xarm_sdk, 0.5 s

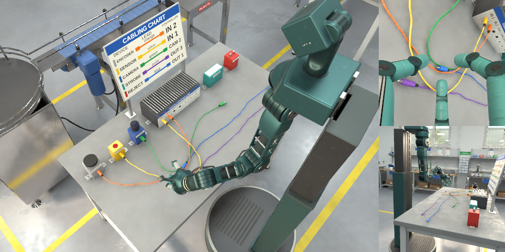R 345 241 100, 65 -39 -65, -17 -91 38, 42, tips 0 -29 152, 25 15 153, -25 15 152. Base. Camera -76 696 1311, 35 -46 -82, -80 -61 0
arm.set_servo_cartesian([344.6, 241.2, 100.5, 149.8, -41.3, 10.6])
arm.set_gripper_position(241)
arm.move_thumb(0.0, -29.4, 152.2)
arm.move_index(25.2, 14.5, 152.6)
arm.move_middle(-25.4, 14.6, 152.4)
base.move(0.0, 0.0, 0.0)

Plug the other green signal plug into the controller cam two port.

arm.set_servo_cartesian([372.5, 123.4, 100.1, 150.1, -41.1, -9.1])
arm.move_thumb(0.0, -29.2, 152.1)
arm.move_index(25.1, 14.9, 152.5)
arm.move_middle(-25.5, 14.2, 152.4)
base.move(0.2, 0.0, 0.0)
